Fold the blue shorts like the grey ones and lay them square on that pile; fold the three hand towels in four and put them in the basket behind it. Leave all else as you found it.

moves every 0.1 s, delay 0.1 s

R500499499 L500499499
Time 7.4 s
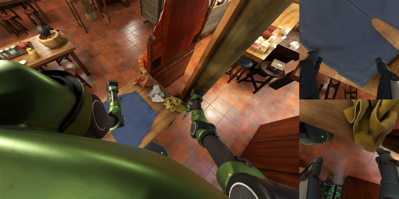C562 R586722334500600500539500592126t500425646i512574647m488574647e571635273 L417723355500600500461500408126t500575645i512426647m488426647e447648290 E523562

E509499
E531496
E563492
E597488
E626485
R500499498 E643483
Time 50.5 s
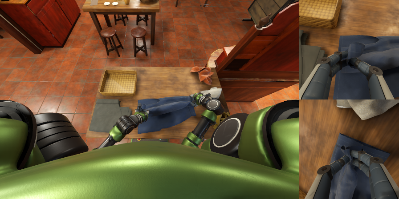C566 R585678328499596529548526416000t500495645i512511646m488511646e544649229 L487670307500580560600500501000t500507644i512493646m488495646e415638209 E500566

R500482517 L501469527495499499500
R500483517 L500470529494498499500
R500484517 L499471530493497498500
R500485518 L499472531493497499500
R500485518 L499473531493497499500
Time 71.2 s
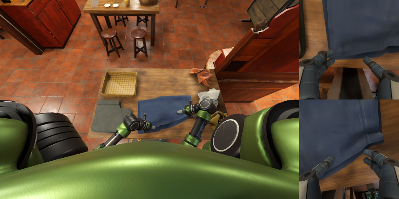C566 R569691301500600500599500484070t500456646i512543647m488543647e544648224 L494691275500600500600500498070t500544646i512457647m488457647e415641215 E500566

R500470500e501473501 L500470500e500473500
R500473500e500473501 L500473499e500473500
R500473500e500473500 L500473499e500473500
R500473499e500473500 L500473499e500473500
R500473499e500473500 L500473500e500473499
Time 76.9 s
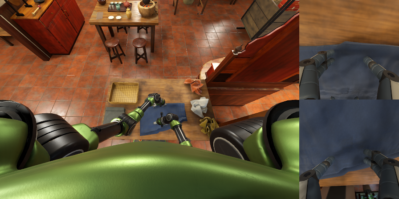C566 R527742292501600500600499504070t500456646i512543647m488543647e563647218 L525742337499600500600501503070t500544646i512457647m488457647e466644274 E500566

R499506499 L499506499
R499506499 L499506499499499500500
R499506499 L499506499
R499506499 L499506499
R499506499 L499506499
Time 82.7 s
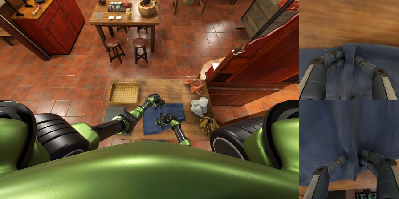C566 R527745293502600500600498504028t500488646i512534646m488533646e563648220 L525745338499600499600501504014t500515644i512483646m488485646e468643277 E500566

Rt500506499 Lt500475485i500522490m500522490
Rt500505500 L500501499
Rt500505500
Rt500505500 L500502499
Rt500501499i500499500m500499500
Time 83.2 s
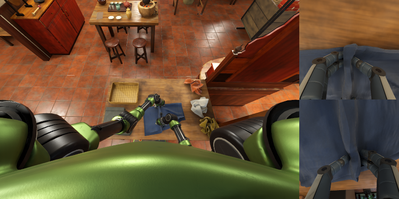C566 R527745293502600500600498504021t500495646i512534646m488533646e563648220 L525746337499600499600501504003t500508641i512487644m488489644e468643277 E500566

Rt500512493i500489498m500489498
Rt500523485i500478495m500478495
Rt500529479i500472492m500472492 L500502499
Rt500523483
Rt500520485i500478493m500476492
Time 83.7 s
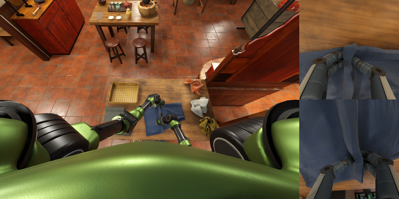C566 R527745293503600500600497504003t500506640i512526645m488526645e563648221 L525746338498600499600502504003t500508641i512487644m488489644e468643278 E500566

hold
hold
R499503498
hold
hold
R500502498
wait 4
R500503498
hold
hold
hold
R499502498
hold
hold
hold
R500499498500500501500 L499497499
R500494499 L499492499
R500487499 L499485499
R500480499500500501500 L500479499
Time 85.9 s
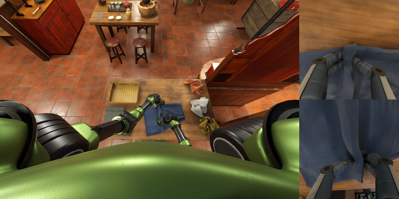C566 R527745292502600500600498504003t500505640i512525645m488526645e563647220 L525745337498600499600502504003t500508641i512487644m488489644e467643276 E500566

R499475499500500501500 L499475499501500499500
R499474499t500521485i500478493 L499474499
R499474500500500501500 L499474499
R500474500500500501500 L500473499
R500474501 L500473499
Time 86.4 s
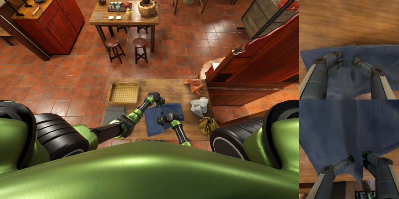C566 R527736292501600500600499504003t500505640i512525645m488526645e564646216 L525736337499600500600501504003t500508641i512488644m488489644e463646271 E500566

R500475500500500501500 L499474499500501499500
R499479500 L499478499
R499483499500500501500 L499483499
L499489499i500520491
R500494500
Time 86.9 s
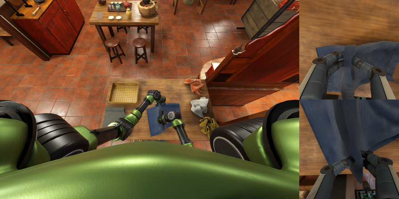C566 R527726293499600500600501504003t500505640i512525645m488526645e564645213 L525726337500600500600500503003t500508641i512488644m488489644e461647267 E500566

hold
hold
R499500499
hold
hold
hold
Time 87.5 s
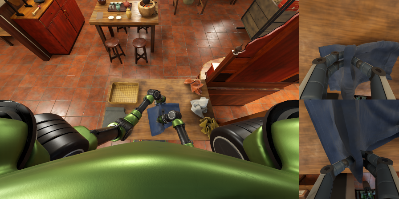C566 R527725293499600500600501504003t500505640i512525645m488526645e564645213 L525725337500600500600500503003t500508641i512488644m488489644e461647267 E500566

R499491502 L500492502
R499482506 L500483506501499500500
R499469511 L500470512
R499460514500500499500 L499461515
R499454517 L499454517
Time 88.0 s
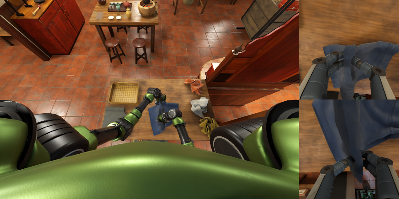C566 R526717296499600500600501504003t500505640i512525645m488526645e563646214 L525717340500600501600500504003t500509641i512488644m488489644e461647268 E500566

R499451518500499499500 L499451518
R499451518501499499500 L497450518500499500500
R497451517501497498500 L493451518500497500500
R493455516503494496500 L484455516500494499500
R489460514505490493500 L475460514500491498500
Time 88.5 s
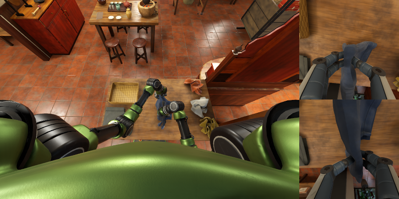C566 R526700303501600501600499506003t500505640i512525645m488526645e562647218 L524700347500600501600500506003t500509641i512488644m488489644e462646271 E500566

R485467512507487491500 L466466510500487498500
R483472510509485489500 L461472507500485498500
R482477508509484488500 L459477504500484497500
R481480508510484488500 L458481503501483497500
R481483507510484489500 L458484501501483497500
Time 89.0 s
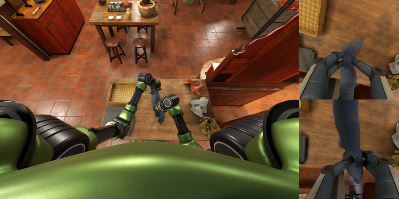C566 R521687308513598513596484524003t500506640i512526645m488526645e563649227 L510687351504600501597496525003t500508641i512488644m488489644e457647269 E500566

R481486507510483489500 L458486499501483498500
R482488507510483489500m500476492 L458488498501483498500i500520491
R482489507510483489500 L459489497501483498500
R481490507511484489500 L459490496502483498500
R480491507511484489500 L460491495502484498500
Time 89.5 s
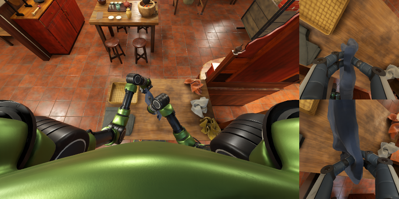C566 R513681312524591533582463543002t500506640i512525645m488526645e563650236 L491681351507600504587492549003t500508641i512488644m488489644e450650259 E500566

R480493507511484489500 L460492494502483498500m500521490
R481494507511484489500 L460492493502483498500
R480494507512484489500i500478492 L460493492502483498500t500477487
R480494507512484489500 L460494492502483498500
R479495508512484489500 L461495491502483498500
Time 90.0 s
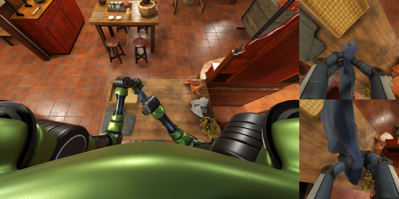C566 R506679316528581551566445551002t500506640i512525645m488526645e562651240 L477679349509599508574488566002t500508641i512488644m488489644e447651252 E500566

R479496508512484490500 L461496490502482499500
R479498509512484490500 L461496489502482499500i500520490
R478498509512484490500 L461496489502482499500
R476498510508483491500 L459497487503481499500
R473498511504482492500 L457498485503480499500
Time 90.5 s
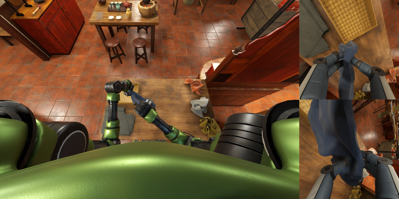C566 R495678321524566571542427553002t500506640i512525645m488526645e558651244 L459677345509599514552484584002t500508641i512488644m488489645e446651240 E500566

R471498513501481493500 L456499483504479499500
R470499514499481493500 L456499483504478499500
R469499514499481494500 L456500482504478499500
R469499514499481494500 L457500482503477499500
R467499515499481494500 L459499481503478500500m500522489
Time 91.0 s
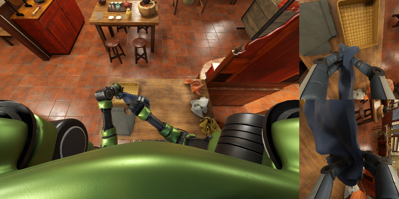C566 R484677327512564576521424561002t500506640i512525645m488525645e551651249 L442677339506598521527479594002t500508641i512488644m488489645e448650230 E500566

R468499515499482493500 L461499482504478500500
R471499513500484494500t500521485 L467499484504481501500
R477499509500488496500 L475499487503485500500
R486499505500492498500m500477492 L485499492501491501500
R494498502500496499500i500477492
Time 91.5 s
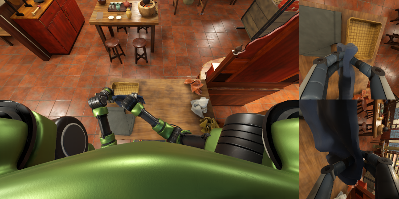C566 R472678332500564577501423564001t500506640i512525645m488525645e542650255 L428677333500597526501474597002t500507641i512488644m488489645e453648222 E500566

L499499498
hold
hold
R501499498
hold
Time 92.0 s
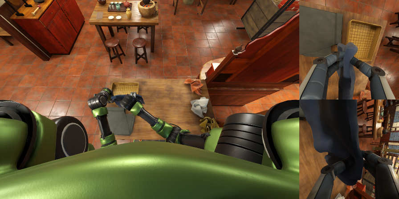C566 R471677333499565576499424565001t500506640i512525645m488525645e541649256 L427677333499597525499475597002t500507641i512488644m488489645e454648222 E500566

hold
R502499497 L501498498
hold
hold
hold
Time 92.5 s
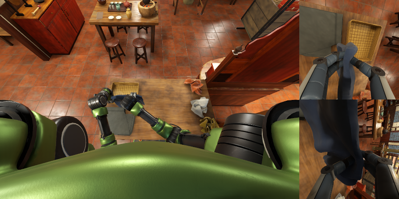C566 R471677332499565576499424565001t500506640i512525645m488525645e541649255 L427677333499597525499475597002t500507641i512488644m488489645e454648222 E500566

hold
L501499499
hold
hold
hold
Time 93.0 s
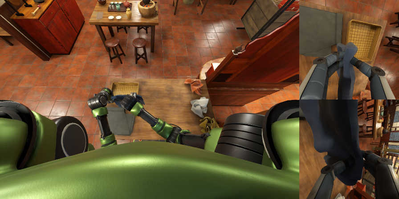C566 R471677332499565576499424565001t500506640i512525645m488525645e541649255 L427677333499597525499475597002t500507641i512488644m488489645e454648222 E500566

hold
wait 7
R495499498 L495499498501499500500
R488498497 L488498497502499500500
R478498497 L478498496503500500500
R470497496 L471498495503500500500
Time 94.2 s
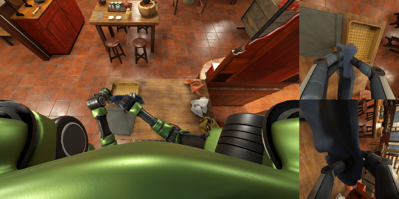C566 R469677332499565576499424565001t500506640i512525645m488525645e540649256 L424677332499596526498474596002t500507641i512488644m488489645e454648222 E500566

R465497496 L466498495503500500500
R464497496 L464497495503500500500
R464497496 L464497495504500500500
R465497496 L464497495
R464497495 L465498495503500500500
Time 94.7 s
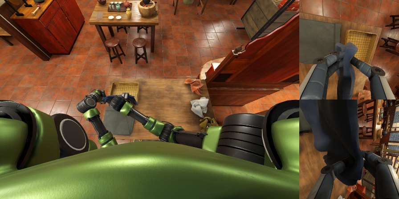C566 R454677331499564577499423564001t500506640i512525645m488525645e530646259 L411676331500595531499469595002t500507641i512488644m488489645e458649227 E500566

R466497495 L465497495503500500500
R470497496 L470498495503500500500
R477497497 L476498496
R486498497 L487498497
L495498498501499501500
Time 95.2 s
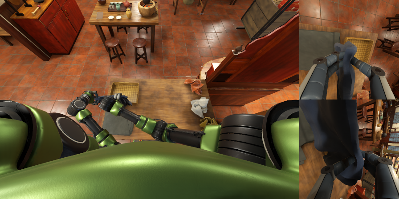C566 R441676330499564576499424564001t500506640i512525645m488525645e519641263 L397676330500594534499466594002t500507641i512488644m488489645e457650234 E500566

R500499498 L500498499
hold
hold
hold
hold
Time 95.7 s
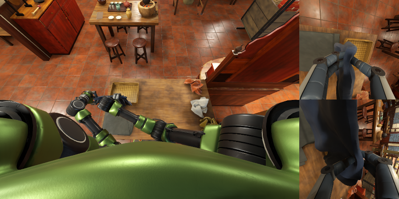C566 R441676330499564576499424564001t500506640i512525645m488525645e518641263 L397676330499594535498465594002t500507641i512488644m488489645e457650234 E500566

hold
R501499500
hold
hold
hold
